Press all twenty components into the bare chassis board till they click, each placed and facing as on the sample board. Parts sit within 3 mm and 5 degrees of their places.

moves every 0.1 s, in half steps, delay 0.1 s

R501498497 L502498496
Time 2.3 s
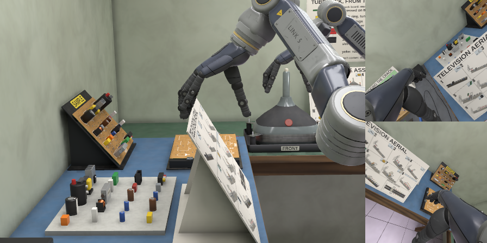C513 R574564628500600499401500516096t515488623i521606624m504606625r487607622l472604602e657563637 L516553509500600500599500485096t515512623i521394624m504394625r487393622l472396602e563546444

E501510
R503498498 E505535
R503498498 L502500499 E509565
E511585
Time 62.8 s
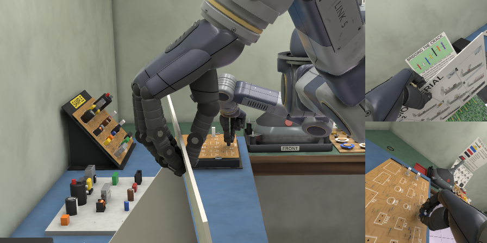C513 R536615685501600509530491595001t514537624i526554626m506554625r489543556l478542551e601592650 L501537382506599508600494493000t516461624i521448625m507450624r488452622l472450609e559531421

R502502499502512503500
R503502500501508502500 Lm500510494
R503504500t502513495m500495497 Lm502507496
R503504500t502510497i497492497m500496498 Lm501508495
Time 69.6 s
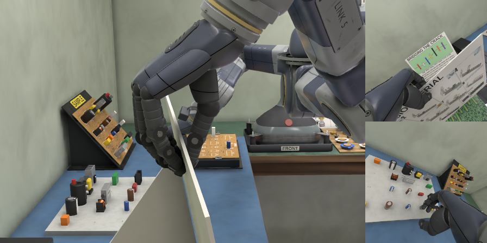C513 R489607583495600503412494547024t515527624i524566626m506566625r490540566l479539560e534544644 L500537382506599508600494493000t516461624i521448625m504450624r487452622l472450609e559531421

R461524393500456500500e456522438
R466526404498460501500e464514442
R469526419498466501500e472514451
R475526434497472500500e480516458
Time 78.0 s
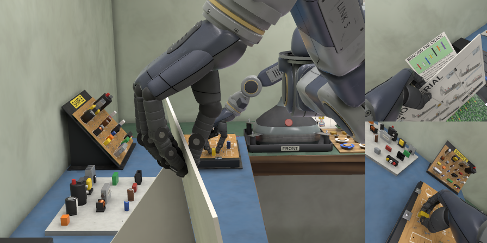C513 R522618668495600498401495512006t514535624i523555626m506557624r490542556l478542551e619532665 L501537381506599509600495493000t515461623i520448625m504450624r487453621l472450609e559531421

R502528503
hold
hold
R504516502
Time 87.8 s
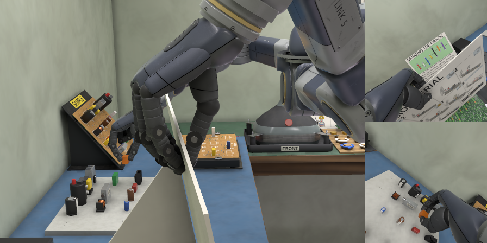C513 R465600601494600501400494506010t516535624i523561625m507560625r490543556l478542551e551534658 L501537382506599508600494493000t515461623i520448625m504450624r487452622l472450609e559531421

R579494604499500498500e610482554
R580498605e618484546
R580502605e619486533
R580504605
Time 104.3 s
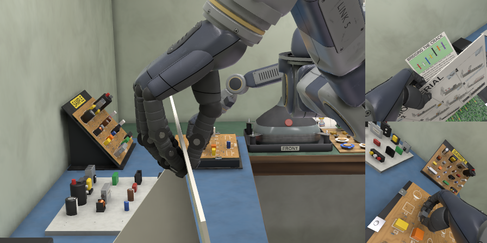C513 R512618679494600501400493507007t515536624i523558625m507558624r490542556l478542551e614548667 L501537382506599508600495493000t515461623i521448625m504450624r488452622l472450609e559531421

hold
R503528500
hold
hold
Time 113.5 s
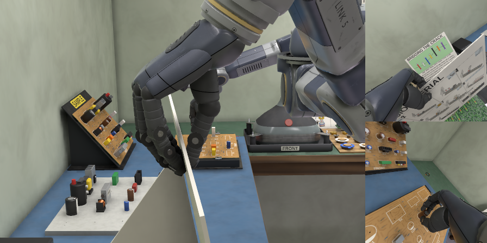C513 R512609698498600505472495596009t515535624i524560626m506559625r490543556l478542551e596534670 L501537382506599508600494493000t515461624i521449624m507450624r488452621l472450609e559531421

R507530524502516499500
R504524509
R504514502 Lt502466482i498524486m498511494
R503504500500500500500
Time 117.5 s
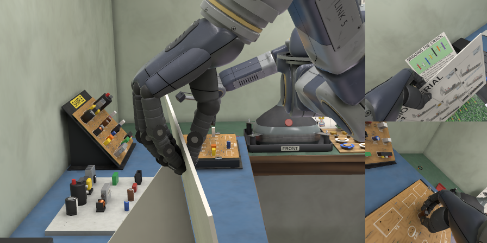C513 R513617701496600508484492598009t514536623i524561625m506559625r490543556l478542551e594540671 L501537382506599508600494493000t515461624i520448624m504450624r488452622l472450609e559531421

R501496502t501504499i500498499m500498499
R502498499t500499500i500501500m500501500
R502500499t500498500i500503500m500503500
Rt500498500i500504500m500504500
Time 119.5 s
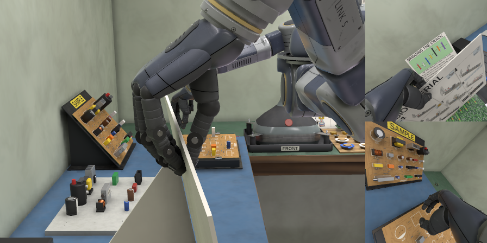C513 R492599675495600506444492582017t516532623i523565625m506564624r490541565l479539559e584530670 L500537382506599508600494493000t515461624i520448624m504450624r488452622l472450609e559531421

R423504402497452500500m500502501e440510491
R422510404500452500500e432514487
R422514404500452500500t500499500e430518484
R423520402500452500500e429518479
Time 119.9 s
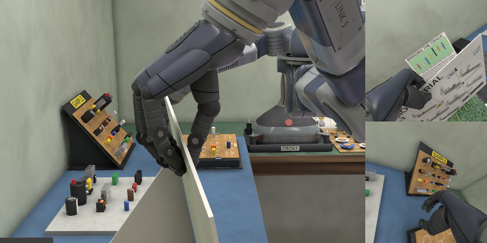C513 R474601653494600503418494556023t515528624i523566625m506566625r490541566l479539560e570533667 L500537382506599508600494493000t515461624i520448624m504450624r488452622l472450609e559531421

R426524406500452500500e428524475
R429526411500454500500e430530471
R436528420500460500500e436530469
R446532431500466500500e444530469
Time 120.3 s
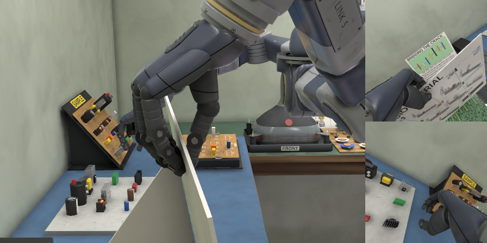C513 R457607633495600502403495525023t515528624i523566625m506566625r490541566l479539560e554538661 L500537382506599508600494493000t515461624i520448624m504450624r488452622l472450609e559531421

R455532444498472501500e456526472
R465530458498478501500e465522475 Lt503466481r500502499
R479528473500484500500
R490524485
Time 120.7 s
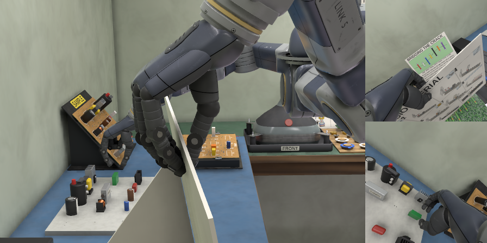C513 R449614622495600500400495507023t515528624i523566625m506566625r490541566l479539560e546543655 L500537382506599508600494493000t515461623i520448624m504450624r488452622l472450609e559531421

R497516495498496501500
hold
R503500500
hold
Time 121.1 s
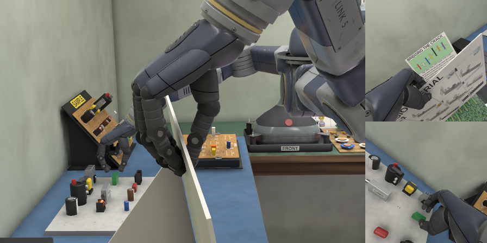C513 R448616622495600500400495506023t515528624i523566625m506566625r490541566l479539560e545545655 L501537382506599508600494493000t515461623i520448624m504450624r488452622l472450609e559531421

hold
R503508500501500502500
R503518500
R503522500
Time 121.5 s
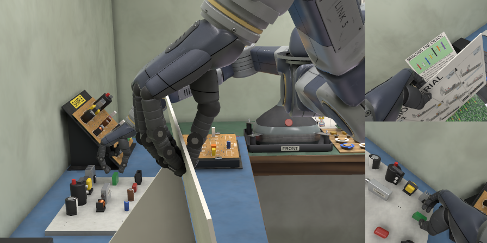C513 R448619621494600500400494506023t515528624i523566625m506566625r490541566l479539560e545546654 L501537382506599508600494493000t515461623i520448624m504450624r488452622l472450609e559531421

R504522502t500504500i500496500m500496500
R504516502i500495500m500495500
R502508503t500504500i500494500m500495500
Rt500504500i500494500m500495500
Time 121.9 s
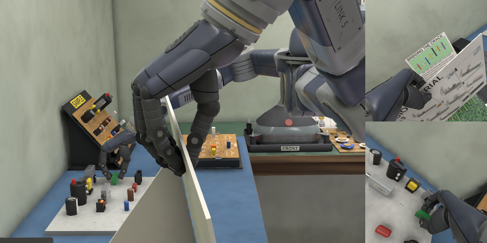C513 R448622621494600500400494506015t515531624i523561626m506561625r490541566l479539560e545549654 L500537382506599508600494493000t515461623i520448624m504450624r488452622l472450609e559531421

R503500500t500504500i500494500m500495500
R503500500t500504500i500494500m500495500
Rt499500500i500498500m500499500
Rt501509497i499496498m500496498r500500499l500500499
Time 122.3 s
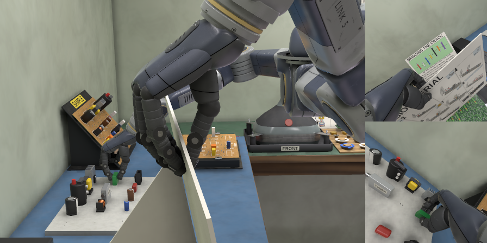C513 R448622621494600500400494506009t515533625i524557626m506558626r490541566l479539560e545549654 L501537382506599508600494493000t515461623i520448624m504450624r488452622l472450609e559531421

Rt502517494i498492496m500493496r500500497l500500497
Rt503523491i498489495m499490494
Rr500500497l501500497
R504496502i498488496m499490495r500500497l501501498
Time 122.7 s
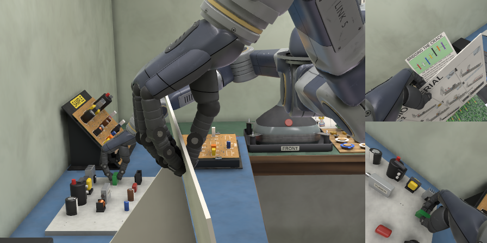C513 R448622621494600500400494506006t515535624i524556625m506557625r490541563l479539557e545549654 L500537382506599508600494493000t515461623i520448624m504450624r488452622l472450609e559531421

R504482502l501501498
R507466507r500500497l500500498e505476507
R525454521e525466521
R545448539r500501497l500500498e543464533
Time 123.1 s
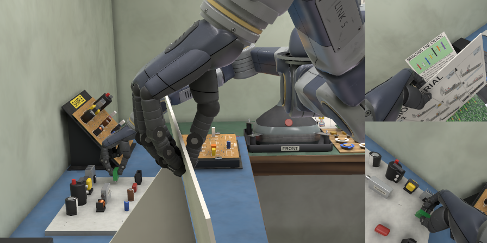C513 R451616623494600500400494506006t515535624i524556626m505557625r490540560l479540554e548544657 L500537382506599508600494493000t515461623i520448624m504450624r488452622l472450609e559531421

R564448560e570464543 Le497498500
R582454574e587468546
R593464583i497488495r499501498l500501498e606472545
R596472587e609474536
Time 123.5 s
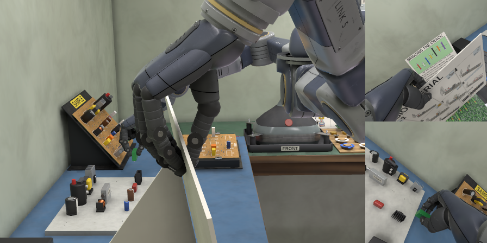C513 R467607638494600501400494506006t515535624i524556626m505557625r490542557l479540552e567537667 L501537382506599508600494493000t515461623i520448624m504450624r488452622l472450609e559531421

R596478587
R596482587
R599486587e613498508
R599490587e609502498
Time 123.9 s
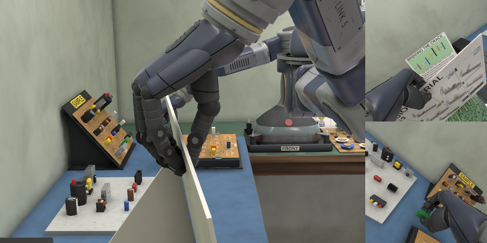C513 R488602657494600501400494506006t515535624i524556626m505557625r490542556l478541551e593535671 L500537382506599508600494493000t515461623i520448624m504450624r488452622l472450609e559531421

R597494588e602516491
R597498588e597526485
R597502588e589532481
R597508588e579534476
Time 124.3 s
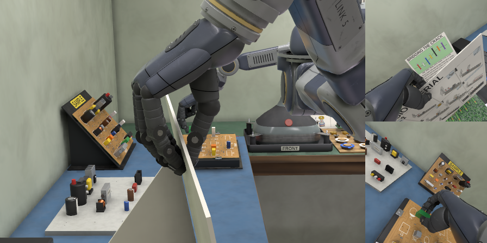C513 R509602676494600500400494506006t515535624i524556626m505557625r490542556l478541551e615540667 L501537382506599508600495493000t515461623i520448624m504450624r488452622l472450609e559531421

R593512583e563538475
R588514580e551536476
R577522570e535534480
R564530560e521534485
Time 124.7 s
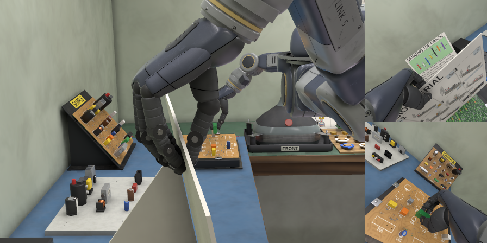C513 R528605693494600500400494506006t515535624i524556626m505557625r490542556l478541551e627548662 L501537382506599508600494493000t515461623i520448624m504450624r488452622l472450609e559531421

R548534544e515524490
R534536530e507524493
R519532516
R509524506
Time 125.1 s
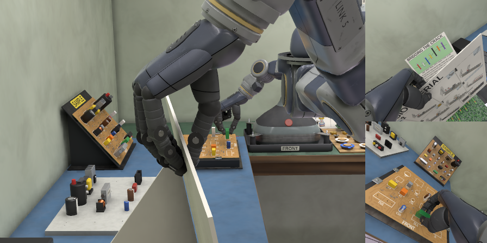C513 R536613700494600500400494506006t515535624i524556626m505557625r490542556l478541551e629554660 L501537382506599508600494493000t515461623i520448624m504450624r488452622l472450609e559531421

R504514502500500497500
Lt503466482i498523487m501509494r501503499
hold
Lm500511493
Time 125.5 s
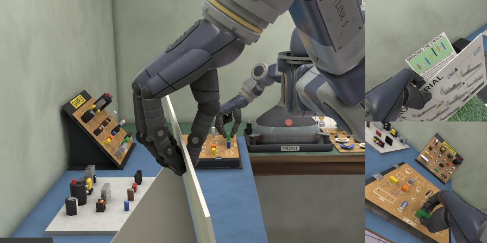C513 R536614701495600500400495506006t515535624i524556626m505557625r490542556l478541551e629554660 L501537382506599508600494493000t516461624i522448625m507450624r488452622l472450609e559531421

Li497522488m498514491
R500502500497500502500t502521492m500491496r500501499l500501500 Lm499513492
R500504500495502503500 Lm501509495
R501504502
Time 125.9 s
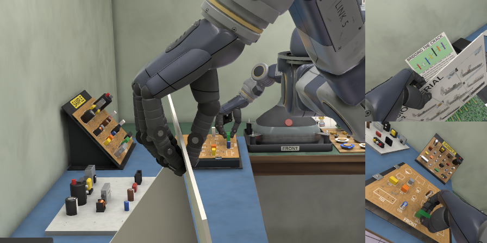C513 R536615700494600499400494506006t515535624i523556626m506557625r490543556l478542551e629555660 L501537382506599508600494493000t516461624i522448625m504450624r488452622l472450609e559531421

R502504503
R501506502 Lm500511494
R500506500
R503506500
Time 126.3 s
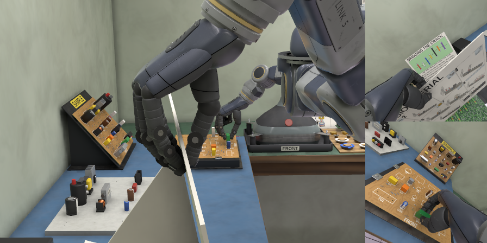C513 R536616701494600498400494507006t515535624i523556626m506557625r490543556l478542551e628556660 L501537382506599508600494493000t516461623i522448625m505450624r488452622l472450609e559531421

R503508500
hold
hold
hold
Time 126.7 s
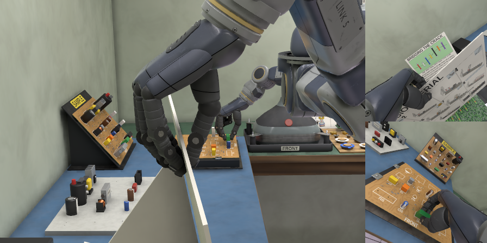C513 R536616701494600499400494507006t515535624i523556626m506557625r490543556l478542551e628557659 L501537382506599508600495493000t516461624i522448625m505450624r488452622l472450609e559531421

R501512502
R501518502
R503522500
R503526500
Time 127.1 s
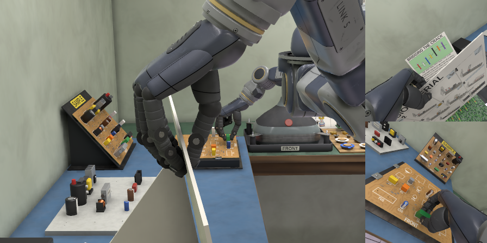C513 R536617700493600499400493507006t515535624i523556625m506557625r490543556l478542551e628557659 L501538381506599509600495493000t516461624i522448625m505450624r488452622l472450609e559531421

R501528502
R501528502m500490496
hold
hold
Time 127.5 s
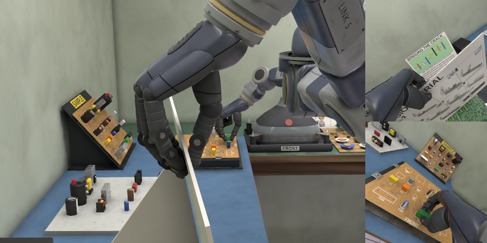C513 R536617701493600499401493507006t515535624i523556625m507556625r490543556l478542551e628558659 L501538381506599509600495493000t516461624i522448625m505450624r488452622l472450609e559531421

R501518502
R503506500e500492503
R501502502
R500498500
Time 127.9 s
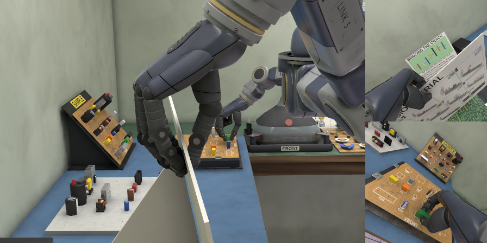C513 R536617701494600498400494507006t515535624i523556625m507556625r490543556l478542551e628556660 L501537382506599508600495493000t516461624i522448625m505450624r488452622l472450609e559531421

R502494499
R503494500
hold
hold
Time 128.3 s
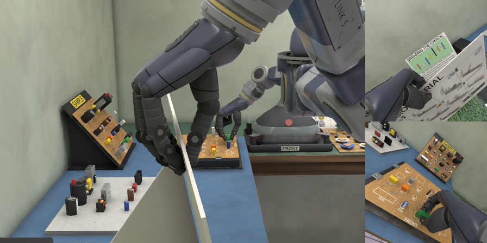C513 R536617701494600498400494507006t515535624i524556625m507556625r490543556l478542551e628556660 L500537382506599508600494493000t516461624i522448625m505450624r488452622l472450609e559531421

R502496499t502517494i498492497m499492496
R502498499t500506499i499497499m499497499
R503500500t500499500i500501500m500501500
Rt500498500i500502500m500502500
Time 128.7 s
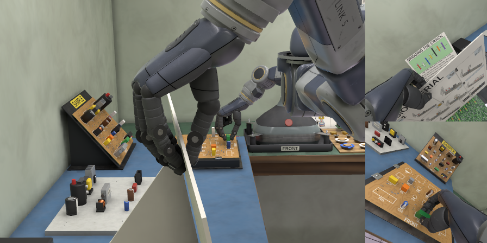C513 R536616701494600498400494507009t515533624i523557626m507557626r490543556l478542551e628556660 L501537382506599508600494493000t516461624i522448625m505450624r488452622l472450609e559531421

Rt500497500i500503500m501503500
Rt500496500i500504500m500504500
Ri500505500m500505500r500498504l501498503
Rt500499500m499504500r500499503l500499503
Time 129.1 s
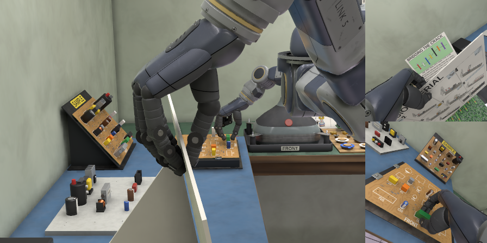C513 R536617701494600498400494507017t515529624i523561626m507562626r490542556l478542552e628556660 L501537382506599508600494493000t516461624i522448625m505450624r488452622l472450609e559531421

R500498500r500498507l500499504
R500484500r500499504l500499502
R498466497500498500500l501498504 Lt503466482m500510494r500504498
R488448484500490500500r500500502e494472509
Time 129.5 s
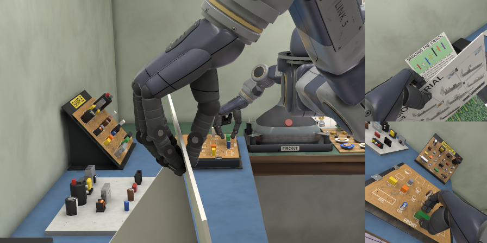C513 R536613700494600498400494506019t515529624i523563626m507564626r490540562l478539556e629555660 L501537382506599508600494493000t516461624i522448625m504450624r488452622l472450609e559531421

R472438464500480500500t500497500i500504500m500504500r500500502l501500504e488462514 Lm501508496
R448442441500466500500t500488500i500513500m500512500r500500502l500500502e466472522 Lm502504498r501503498
R428454419500454500500t500487500i500514500m500513500r500500502e448484527
R420470407500448500500e430494530 Lm502507496
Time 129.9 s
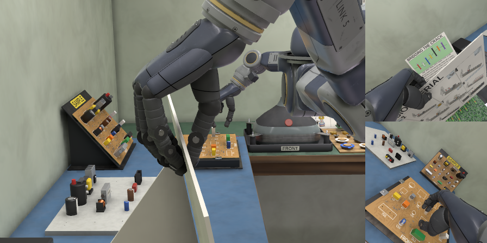C513 R525601688494600497402494482039t515520625i523574626m507574626r490540565l478539559e622548664 L501537382506599508600495493000t516460623i522448625m503450624r488451622l472450609e559531421

R417482404500446500500e418502529 Lt503467482r501506497
R415494401500444500500e408500526 Lm501509495
R414500404500444500500e399504520 Lm500510494
R414506404498444501500e386512512
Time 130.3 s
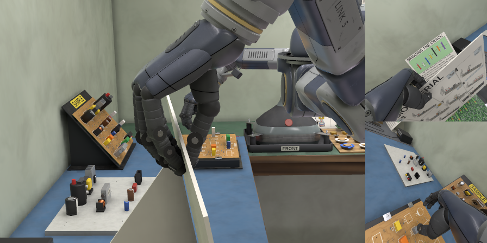C513 R506599666497600496418495443047t515516624i523578626m507578626r490540566l478539559e602549670 L501537382506599508600494493000t516461623i522448625m502450624r488453622l472450609e559531421

R416510403500444503500e379514502 Lm502505497r501504498
R416514403501444502500e375512490
R417518404501446502500e372508478
R418524406500448500500e366508463 Lt502467482i497523487m502507496
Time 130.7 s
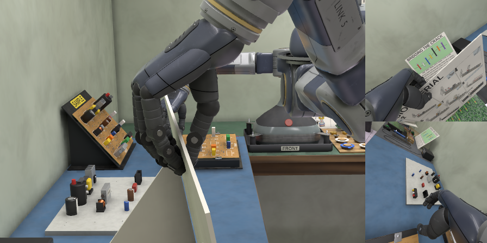C513 R486602645498600495449495414047t515516624i523578626m507578626r490540566l478539559e574551668 L500537382506599508600494493000t516460623i522448625m503450624r488452622l472450609e559531421

R424528410500450500500e368508449
R433528420500454503500e384512440 Lm501509495
R444528435500462503500e400512436
R457530450500470503500e420512439
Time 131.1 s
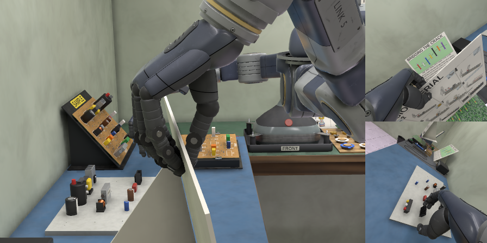C513 R471608627500600494482494402047t515516624i523578626m507578626r490540566l478539559e548553656 L500537382506599508600494493000t516460623i521448625m504450624r488452622l472450609e559531421

R468530462501478502500e437508446
R481526477501486502500
R492520489
R498510497500498500500
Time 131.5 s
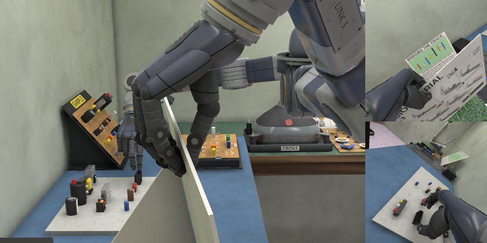C513 R465614621500600495494495400047t515516624i523578626m507578626r490540566l478539559e539555647 L500537382506599508600494493000t516460623i521448625m504450624r488452622l472450609e559531421

hold
hold
R504500502
hold
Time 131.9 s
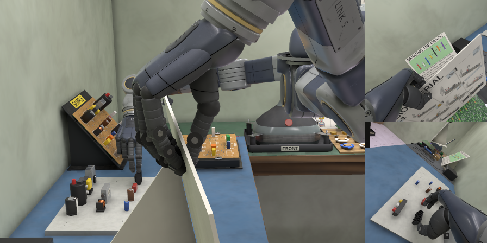C513 R465615620500600495494495400047t515516624i523578626m507578626r490540566l478539559e538555647 L501537382506599508600494493000t516460623i521448625m504450624r488452622l472450609e559531421

hold
R504510502
R506520501
R506524501
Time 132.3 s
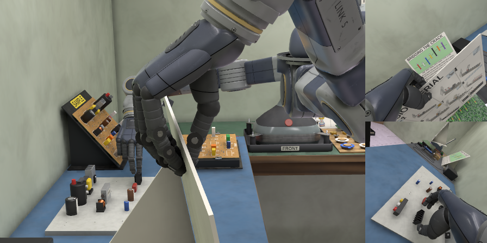C513 R466617621500600495494495400047t515516624i523578626m507578626r490540566l478539559e538557646 L500537382506599508600494493000t516460623i521448625m504450624r488452622l472450609e559531421

R504522502t500505500i500495500m500495500
R501516502t500506500m500494500
R503510500t500506500i500494500m500494500
R503504500t500504500i500494500m500494500
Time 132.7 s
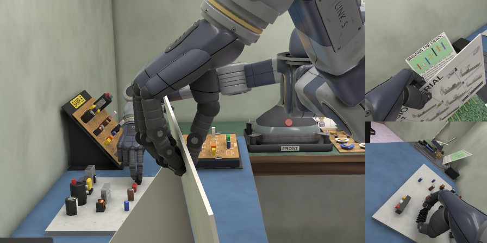C513 R466621621500600495494495400036t515521624i523573626m507572626r490540566l478539559e538559645 L500537382506599508600494493000t516460623i521448625m504450624r488452622l472450609e559531421

Rt500504500i500494500m500494500
Rt500501500i500494500m500494500
Rt500505499i500497499m500497499
Rt501515497i499494498m499494497r500500498l501501498
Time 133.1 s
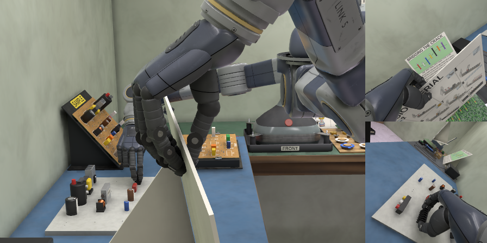C513 R466621620500600495494495400031t515522625i524568626m507568626r490540566l478539559e538559645 L501537382506599508600494493000t516460623i521448625m504450624r488452622l472450609e559531421

Rt502525493i499490497m499490495r500500497
Rt503526492i499488497m499488495l501501497 Lt501467483i497524487m501508496
Rt502526492i499487497m500487496r500500497
R503496500498502501500i498487496m500487495r500500497l500500498
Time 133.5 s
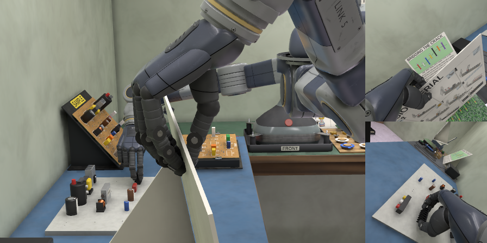C513 R466621621500600495494495400028t515525624i524568625m506568625r490540562l479540556e538559645 L500537382506599508600494493000t516461624i522448625m503450624r488452622l472450609e559531421

R505484504498504501500l500500498
R507470507500508500500i498492497m500485494r500500497l500500498
R516460523501522502500e541480544
R528460539501540502500t501516495i499499500m500486495r500501497l500501498
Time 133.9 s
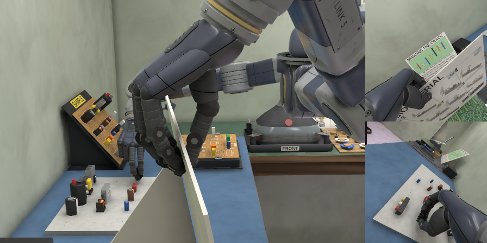C513 R467616623499600495485495401024t516527624i524562624m505570626r490540559l479540554e543557651 L500537382506599508600494493000t516461624i522448625m503450624r488452622l472450609e559531421

R540462553500554500500t500517495l500501498
R547466560497564500500t500516496l500501498
R548470564498568501500t499517495i499497499m501486495r500501499l500501498e611484556
R548472564500570500500t499519494i499495499m501485494e607472544
